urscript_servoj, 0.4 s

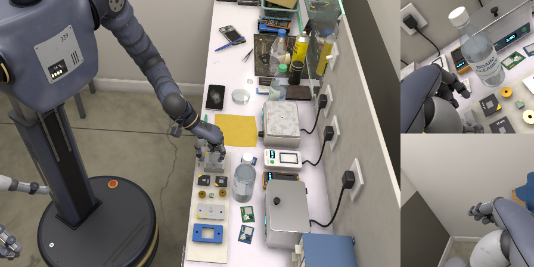R joints 59 105 -44 144 46 -63 140, 460 -372 500, 76 36 -54, 45 -89 3, 96, tips 15 -12 123, 21 106 124, 4 106 125, -13 107 122, -28 104 102. L joints 6 24 -31 117 -10 -82 67, 483 182 110, 14 -11 -98, -88 -47 -8, 28, tips 15 -16 125, 15 -74 126, 6 -44 74, -10 -40 66, -22 -39 60. Torso joints 778. Base. Camera 896 -499 1097, -38 56 -74, 83 56 1
servoj([1.0294, 1.8310, -0.7735, 2.5092, 0.8076, -1.0923, 2.4476]) # right
rq_move(0) # right
set_thumb([0.015, -0.012, 0.123]) # right
set_index([0.021, 0.106, 0.124]) # right
set_middle([0.004, 0.106, 0.125]) # right
set_ring([-0.013, 0.107, 0.122]) # right
set_little([-0.028, 0.104, 0.102]) # right
servoj([0.0984, 0.4196, -0.5370, 2.0384, -0.1692, -1.4362, 1.1687]) # left
rq_move(181) # left
set_thumb([0.015, -0.016, 0.125]) # left
set_index([0.015, -0.074, 0.126]) # left
set_middle([0.006, -0.044, 0.074]) # left
set_ring([-0.010, -0.040, 0.066]) # left
set_little([-0.022, -0.039, 0.060]) # left
set_torso([0.778])
set_base([0.000, 0.000, 0.0000])

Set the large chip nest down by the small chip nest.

servoj([0.1161, 0.4032, -0.4989, 1.9153, -0.1149, -1.3008, 1.1951]) # left
rq_move(207) # left
set_thumb([0.015, -0.022, 0.125]) # left
set_index([0.015, -0.070, 0.126]) # left
set_ring([-0.010, -0.040, 0.065]) # left
set_little([-0.021, -0.039, 0.060]) # left
set_base([0.000, 0.000, -0.0003])
